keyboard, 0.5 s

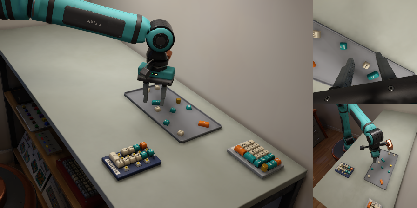R 40 586 1020, 0 100 0, -98 0 22, 45. Camera 658, 4 51 86, 100 -8 0

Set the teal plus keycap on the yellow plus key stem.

> d10 f26 w60 q11
